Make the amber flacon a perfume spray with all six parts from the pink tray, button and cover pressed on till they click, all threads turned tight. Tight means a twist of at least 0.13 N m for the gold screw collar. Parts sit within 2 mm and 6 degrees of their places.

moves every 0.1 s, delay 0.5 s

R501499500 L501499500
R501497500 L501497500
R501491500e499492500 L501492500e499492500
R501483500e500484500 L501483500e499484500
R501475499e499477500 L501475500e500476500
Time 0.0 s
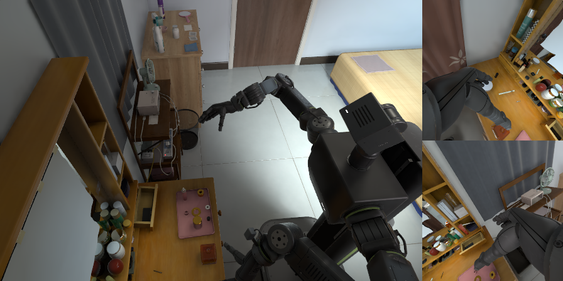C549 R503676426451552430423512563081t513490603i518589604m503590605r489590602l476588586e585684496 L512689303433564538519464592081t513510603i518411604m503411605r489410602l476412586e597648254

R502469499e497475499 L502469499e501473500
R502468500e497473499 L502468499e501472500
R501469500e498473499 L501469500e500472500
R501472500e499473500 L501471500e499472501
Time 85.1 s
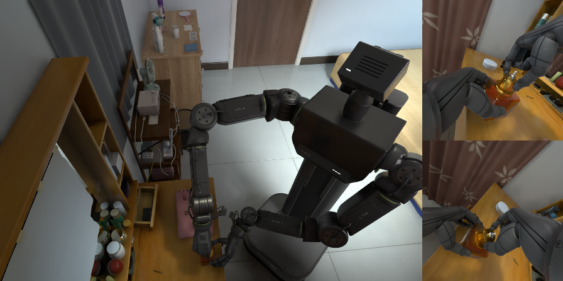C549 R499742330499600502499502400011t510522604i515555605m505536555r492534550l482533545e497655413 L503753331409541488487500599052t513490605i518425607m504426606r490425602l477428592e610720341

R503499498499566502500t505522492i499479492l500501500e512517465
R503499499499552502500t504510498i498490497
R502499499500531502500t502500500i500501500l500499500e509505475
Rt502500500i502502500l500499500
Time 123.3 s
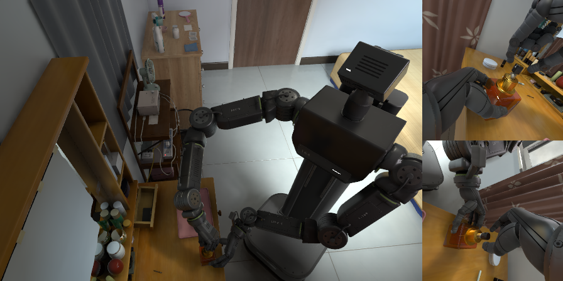C549 R500733331483591463592501460015t513520604i513559606m505536559r491534552l481533547e497670423 L503754331409541488487500599054t516492605i516424607m504427605r490426602l477428592e609719339

R497514500
R498515500i500499500
R498515500501500501500
Ri501498500
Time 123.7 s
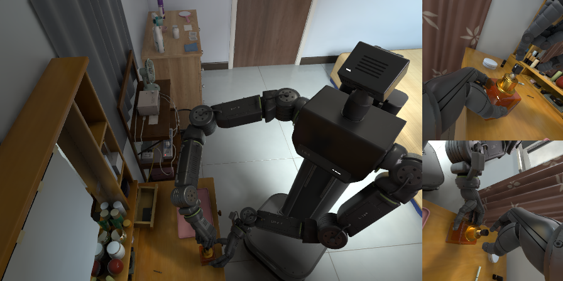C549 R497731332483591463592501460016t513520604i513560606m505537562r491534554l482533549e497670425 L503754331409541488487500599053t516492605i516424607m504427605r490426602l477428592e609719339

hold
Ri501497500
hold
Ri502496501
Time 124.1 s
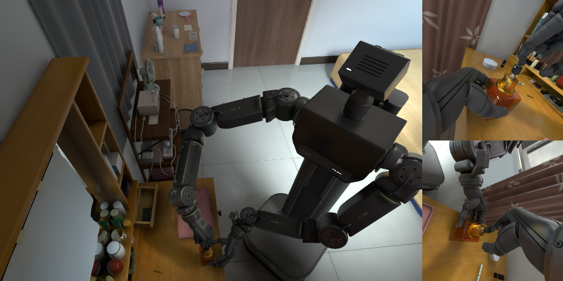C549 R495732333483591462592500460017t513520604i512560605m506537562r491534555l482533550e497672425 L503754331409541488487500599054t516492605i516424607m504427605r490426602l477428592e608719340

hold
Ri502495501
hold
hold
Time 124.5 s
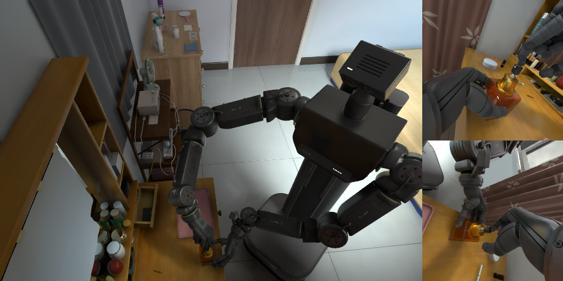C549 R495732333484591461592499460017t513520604i512561605m506537562r491534555l482533550e498672425 L503754331409541488487500599054t516492605i516424607m504427605r490426602l477428592e608719340

R499510499i502495501
R500507500
R501504500i503495500
R501500501502501502500t500497500i503497500e499494501
R501493504502503502500t500492500i503504500e498490506 Li501508500m501511498r499503500
R499486509501505502500t500489500i503510500e497486514
R498485520500511502500i501511500e496484526
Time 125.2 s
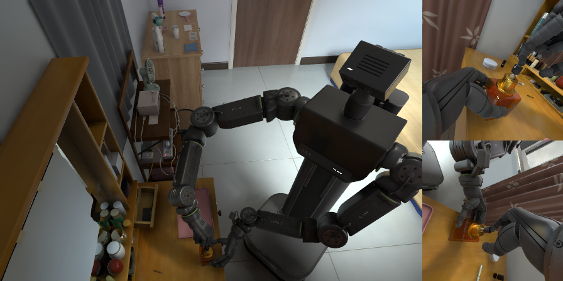C549 R495732333484591461592499460016t513520604i512560605m506537562r491534555l482533550e498672425 L503754331409541488487500599054t516492605i516424607m504427605r490426602l477428592e608719340

R497489530499516502500i499507499
R496497537499521502500i497503499
R495502540499522501500
R495506539499523501500i499500500
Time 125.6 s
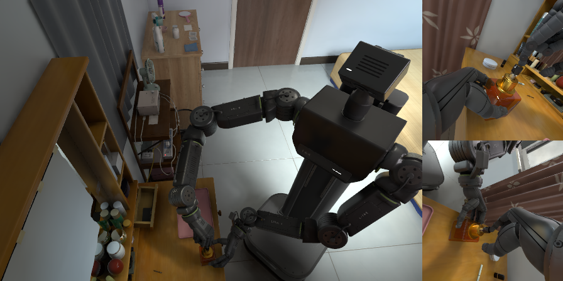C549 R495731334483591463591501459021t512515604i514561606m506537562r491534555l482533550e497669427 L503754331409541488487500599053t516492605i517426607m505427605r490426602l477428592e609719340

R496509536499523501500
R496513533498523502500
R497517529498522501500
R498523524498522501500
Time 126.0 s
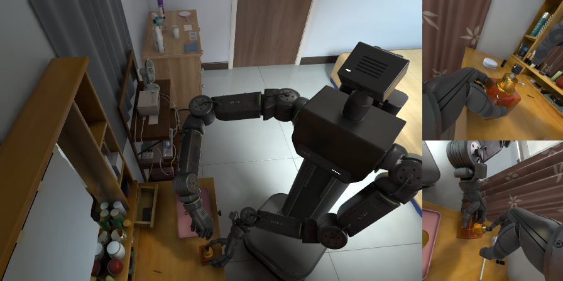C549 R494728342475591466584502445032t512509604i514570605m506537562r491534555l482533550e496666437 L503754331409541488487500599053t516491605i517425607m505426605r489426602l477428592e609719339

R499528519499522501500
R501529512499520501500
R501527506498516501500
R501518502498511501500
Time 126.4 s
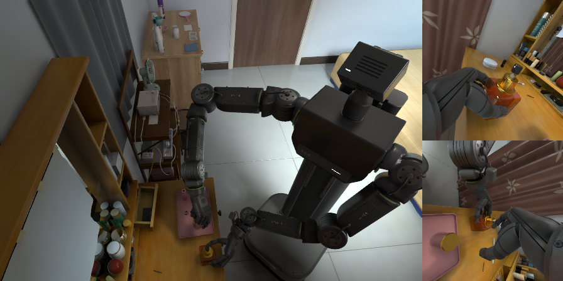C549 R491731355465590473566503425033t512508604i513570605m506537562r491534555l482533550e498663451 L503754331409541488487500599053t516491605i517425607m505426605r489426602l477428592e609719339

hold
hold
R501500500
hold
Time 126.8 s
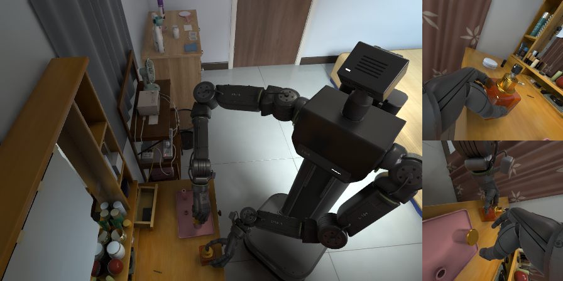C549 R490740362458589481545502411033t512508604i513570605m506537562r491534555l482533550e500666456 L503754331409541488487500599053t516491605i517425607m505426605r489426602l477428592e609719339

hold
hold
Lt497473495i499506501r501503500
hold
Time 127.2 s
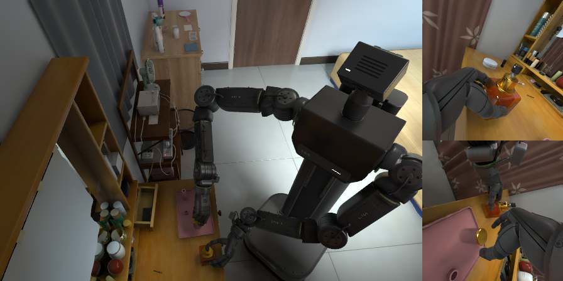C549 R490745363456588484536501407033t512508604i513570605m506537562r491534555l482533550e501670456 L503754331409541488487500599053t516491605i517425607m505426605r489426602l477428592e609719339

hold
hold
hold
R502500500
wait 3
R502506500501500500500
R502513500
R502517500
R502516500t500504500i500497500
R501511500499501500500t500506500i500495500
Ri500495500
